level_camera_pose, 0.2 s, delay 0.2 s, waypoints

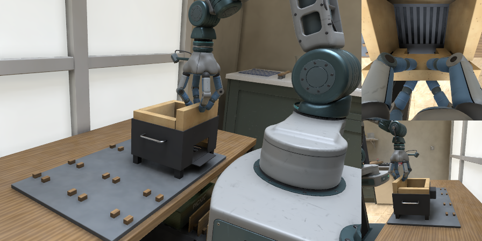R 69 203 871, 2 100 -1, 98 -2 21, 33, tips 0 -26 155, 26 0 156, 0 26 156, -26 0 156. Camera 1156, 2 28 96, 100 -6 0
R517551468502600499598498521033t500500500i500500500m500500500r500500500

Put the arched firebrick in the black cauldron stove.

R517558468502600499598498521018t500526486i459499472m500459472r540499472
